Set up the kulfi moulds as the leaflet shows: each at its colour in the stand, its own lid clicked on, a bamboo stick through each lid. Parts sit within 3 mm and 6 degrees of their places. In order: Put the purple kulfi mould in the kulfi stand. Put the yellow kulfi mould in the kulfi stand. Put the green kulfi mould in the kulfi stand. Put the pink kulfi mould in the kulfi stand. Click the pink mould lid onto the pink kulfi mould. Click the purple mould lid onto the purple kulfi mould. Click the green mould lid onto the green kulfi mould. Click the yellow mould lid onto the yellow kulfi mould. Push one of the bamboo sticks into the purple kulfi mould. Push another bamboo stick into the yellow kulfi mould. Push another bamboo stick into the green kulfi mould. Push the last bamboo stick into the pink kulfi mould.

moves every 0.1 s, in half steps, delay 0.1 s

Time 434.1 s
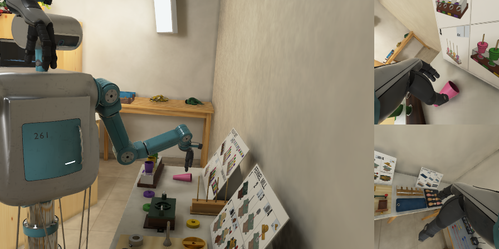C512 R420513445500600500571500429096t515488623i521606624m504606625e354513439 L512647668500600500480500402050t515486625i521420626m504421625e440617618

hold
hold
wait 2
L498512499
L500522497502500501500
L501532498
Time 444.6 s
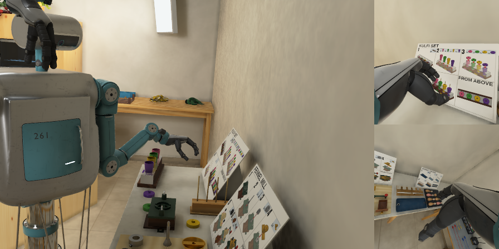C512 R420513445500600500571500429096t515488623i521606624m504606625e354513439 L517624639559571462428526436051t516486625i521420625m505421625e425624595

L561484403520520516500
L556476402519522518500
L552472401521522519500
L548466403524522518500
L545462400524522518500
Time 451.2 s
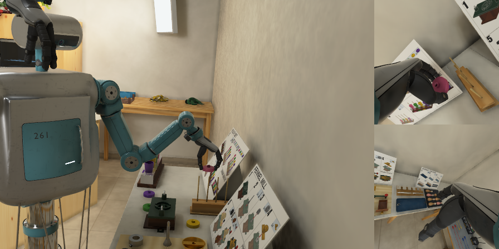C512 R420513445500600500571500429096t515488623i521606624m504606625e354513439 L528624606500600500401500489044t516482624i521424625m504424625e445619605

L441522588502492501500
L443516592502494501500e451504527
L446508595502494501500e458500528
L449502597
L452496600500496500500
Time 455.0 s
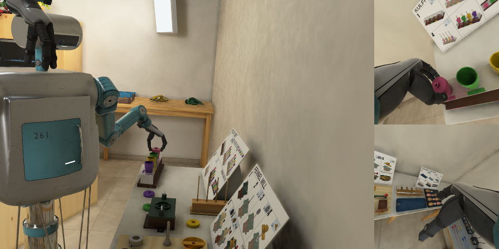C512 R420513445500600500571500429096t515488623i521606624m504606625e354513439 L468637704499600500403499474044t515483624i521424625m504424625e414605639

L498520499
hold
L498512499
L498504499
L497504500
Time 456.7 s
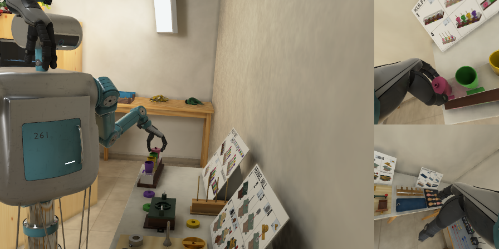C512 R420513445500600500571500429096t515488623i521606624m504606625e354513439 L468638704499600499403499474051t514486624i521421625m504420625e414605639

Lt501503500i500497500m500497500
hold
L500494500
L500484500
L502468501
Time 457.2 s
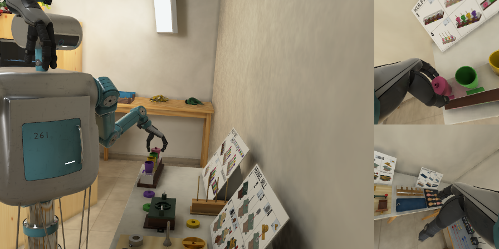C512 R420513445500600500571500429096t515488623i521606624m504606625e354513439 L468638704499600499403499474059t515490624i521416625m504416625e414605639

L502452501
L500446500
L500448500e503488515
L500458500e506490512
L500470500
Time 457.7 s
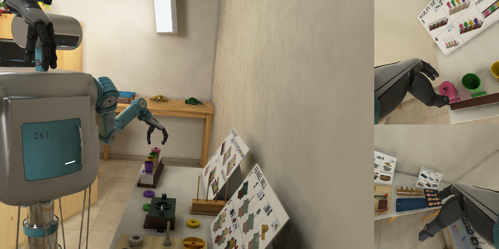C512 R420513445500600500571500429096t515488623i521606624m504606625e354513439 L468625704499600499403499474059t515490624i521416625m504416625e414602643

L500482500
L500492500
hold
hold
hold
B501498503
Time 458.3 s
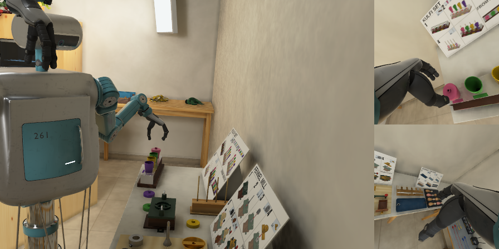C512 R420513445500600500571500429096t515488623i521606624m504606625e354513439 L468622704499600499403499474059t515490624i521416625m504416625e414601644

B502491513
B505481528
B508471542
B511464553
B513458561
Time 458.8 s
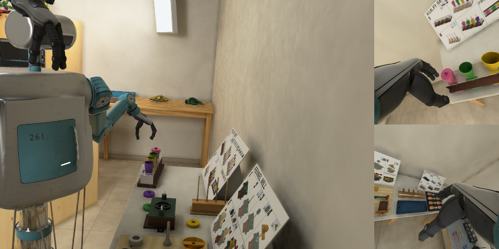C512 R427513441500600500579500439096t515488623i521606624m504606625e362513427 L443622703499600499407499463059t515490624i521416625m504416625e397601637

B515454567
B515452571
B515452571
B515455568
B514459562
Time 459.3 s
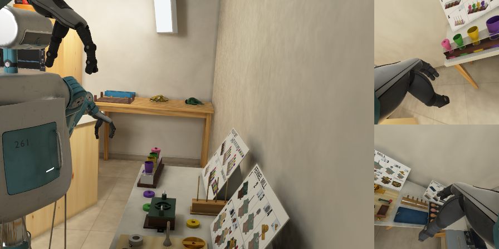C512 R442513434500600500591500459096t515488623i521606624m504606625e380513407 L395622693499600499419499442059t515490624i521416625m504416625e369601620

B511465553
B508472541
B505481528
B503490515
hold
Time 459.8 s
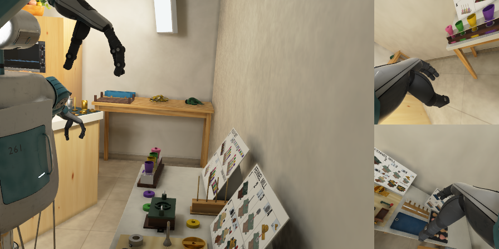C512 R454513431500600500597500475096t515488623i521606624m504606625e399513394 L365621679500600499430499429059t515490624i521416625m504416625e349601601

hold
hold
hold
hold
hold
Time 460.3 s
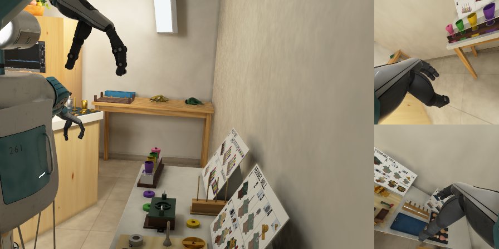C512 R454513432500600500597500475096t515488623i521606624m504606625e400513394 L365622680499600499430499429059t515490624i521416625m504416625e348601600

hold
hold
hold
L519500489500502500500
L541500476500506500500
L565500462500510500500
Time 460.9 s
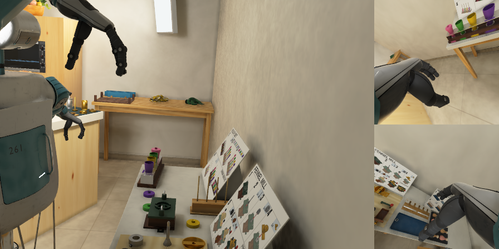C512 R454513432500600500597500475096t515488623i521606624m504606625e400513394 L367622678499600499429499430059t515490624i521416625m504416625e349602599

L581500452500512500500
L589502445500512500500
L590506446498514499500e533532477
L590510446498514499500e536530477
L590514446500514497500e534528476
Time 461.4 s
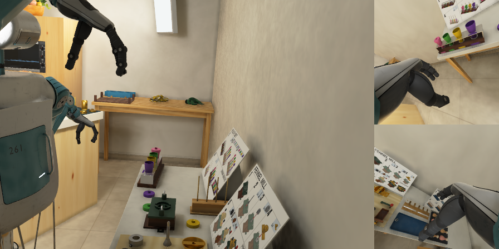C512 R454513432500600500597500475096t515488623i521606624m504606625e400513394 L389622665499600499422499438059t515490624i521416625m504416625e357610593

L590516446500514497500e531526476
L589518448498514499500e533524477
L589518448500512500500
L589518448500512500500
L587518447500514500500
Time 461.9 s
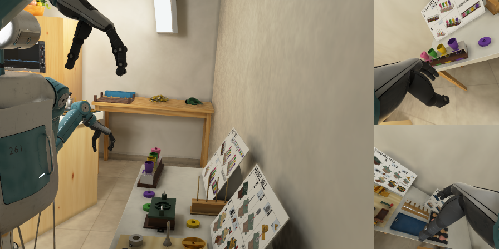C512 R454513432500600500597500475096t515488623i521606624m504606625e400513394 L410626652499600500415499447059t515490624i521416625m504416625e364615588

L589518448500514497500
L590518446500514497500
L590520446498514499500e543514480
L587524447500512500500e544514479
L586528448500512500500e542512479
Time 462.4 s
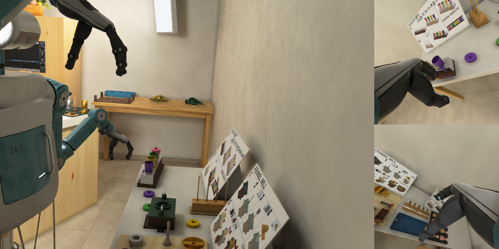C512 R454513432500600500597500475096t515488623i521606624m504606625e400513394 L436632637499600500409499459059t515490624i521416625m504416625e375620582

L585534450501512498500
L584538451500514497500
L581546452498512499500
L577550454500512500500e524504488
L566546461501510498500e504498508
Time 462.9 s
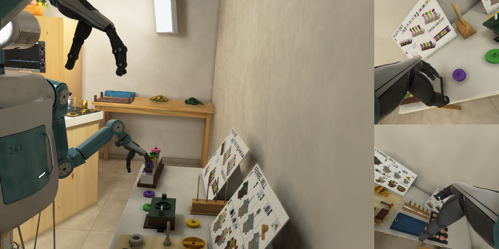C512 R454513432500600500597500475096t515488623i521606624m504606625e400513394 L458642623499600499405499469059t515490624i521416625m504416625e384622578

L551536471501508498500e493494522
L533526480e496496518
L521518486500504497500
L511510493
hold
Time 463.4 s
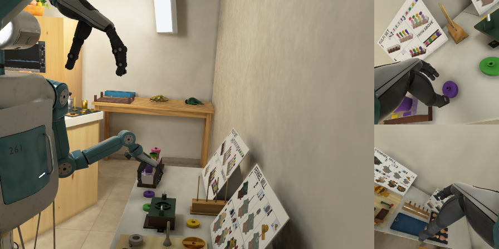C512 R455513432500600500597500475096t515488623i521606624m504606625e400513394 L469650617500600500403500474059t515490624i521416625m504416625e384621580

L500500500500500500500
hold
hold
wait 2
L500510500
L500522500
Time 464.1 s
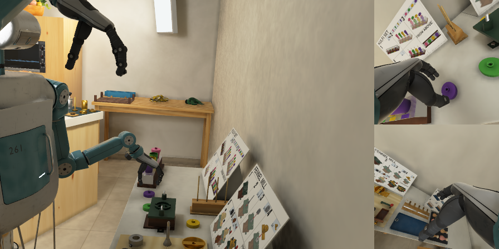C512 R454513432500600500597500475096t515488623i521606624m504606625e400513394 L469651617500600500403500474059t515490624i521416625m504416625e384621580

L500530500e489498504
L502534501e483494515
L502536501e487496510
L500536500
L498530499
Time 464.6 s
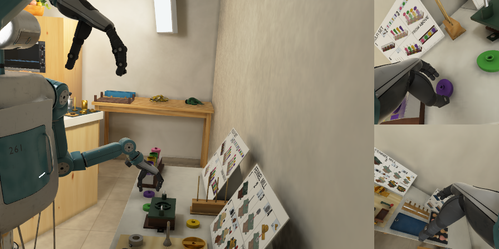C512 R454513432500600500597500475096t515488623i521606624m504606625e400513394 L469659617500600500403500474059t515490624i521416625m504416625e382621582

L498520499
L500510500
L500504500
hold
hold
Lt500494500i500506500m500505500
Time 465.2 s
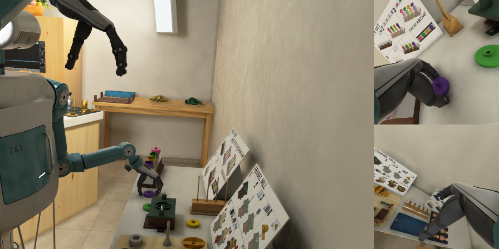C512 R455513432500600500597500475096t515488623i521606624m504606625e400513394 L469662617500600500403500474059t515490624i521416625m504416625e381621581

hold
Lt500494500
Lt500496500i500505500m500504500
Lt500501500i500500501m500504500
Lm500504500
Lt501500500i501500500m500499500
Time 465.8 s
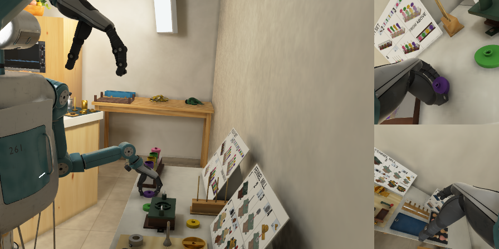C512 R455513432500600500597500475096t515488623i521606624m504606625e400513394 L469662617500600500403500474048t515486624i521422626m504423625e381621581

Lt501489499i500507499m500501500
Lt501478496i500513497m500504499
Lt502472494i499518496m500509498
L500494500t502475494
L500482500t502474494i499519496m501510498
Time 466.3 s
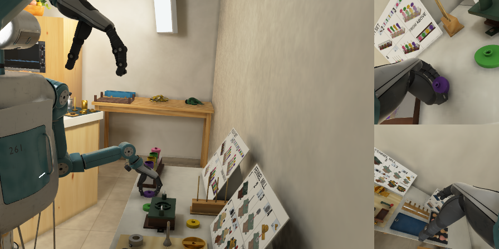C512 R455513432500600500597500475096t515488623i521606624m504606625e400513394 L469662617500600500403500474045t515483624i521423625m504423625e381621581

L500460503
L499438507500502500500
L499420514500506500500
L498408522499510502500
L497406530499514502500
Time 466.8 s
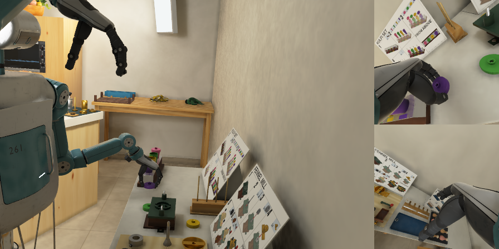C512 R454513432500600500597500475096t515488623i521606624m504606625e400513394 L469648619500600500403500477044t515483624i521424625m504424625e383618588

L494410541500520500500
L491422554500526500500
L490438568499532502500
L489458575499534502500e520454562
L488478577500534500500
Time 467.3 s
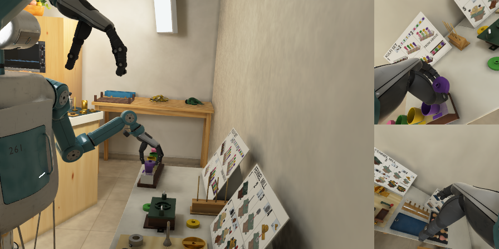C512 R454513432500600500597500475096t515488623i521606624m504606625e400513394 L467627633500600500400500500044t515483624i521424625m504424625e387608606

L490496568500532500500
L491512557500526500500
L494520543500518500500
L495520529500512500500
L498514516500508500500
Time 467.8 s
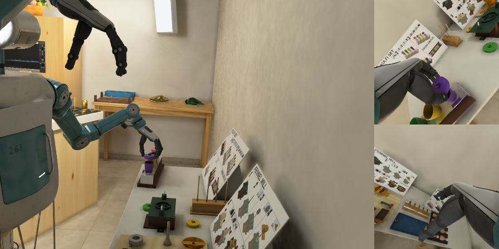C512 R455513432500600500597500475096t515488623i521606624m504606625e400513393 L465628648500600499403500523044t515483624i521424625m504424625e390600614

hold
hold
hold
hold
hold
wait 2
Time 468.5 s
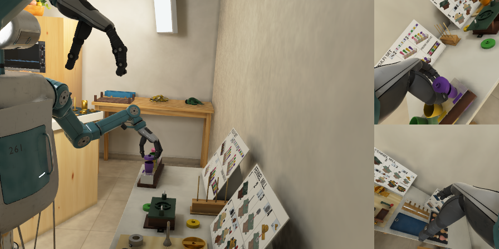C512 R455513432500600500597500475096t515488623i521606624m504606625e400513394 L464630649500600499403500525044t515483624i521424625m504424625e391600614

L500510500502500501500
L500520500
L498524499502502501500
L498522499
L500518500
L500516500
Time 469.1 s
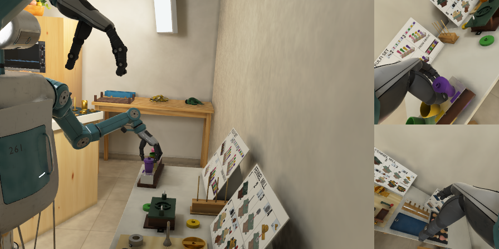C512 R455513432500600500597500475096t515488623i521606624m504606625e400513394 L464634649499600500404499526044t515483624i521424625m504424625e390601613

L500514500
L500514500
L499514502
L497518500
L497522500
